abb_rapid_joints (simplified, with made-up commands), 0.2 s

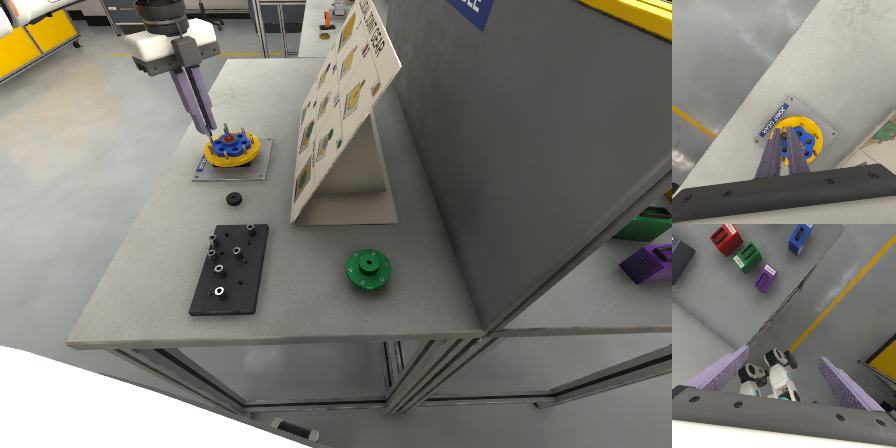R joints 154 69 -115 113 -55 114 -93, 310 -340 230, 0 0 -100, -64 -77 0, 128. L joints 109 41 -110 50 -74 93 -109, 584 416 79, 0 0 -100, 90 -43 0, 11. Torso joints 241. Base. Head 15 49. Camera 145 21 386, 63 17 -76, 27 -96 0
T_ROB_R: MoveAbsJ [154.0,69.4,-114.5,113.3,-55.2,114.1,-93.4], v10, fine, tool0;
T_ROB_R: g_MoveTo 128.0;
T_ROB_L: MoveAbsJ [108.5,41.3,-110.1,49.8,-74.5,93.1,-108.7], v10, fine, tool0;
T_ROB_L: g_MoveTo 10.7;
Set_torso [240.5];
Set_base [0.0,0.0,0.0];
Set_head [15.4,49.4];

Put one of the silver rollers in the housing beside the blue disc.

T_ROB_L: MoveAbsJ [108.1,41.6,-110.1,50.5,-74.6,92.6,-108.3], v30, fine, tool0;
T_ROB_L: g_MoveTo 0.4;
Set_base [-0.1,0.1,0.0];
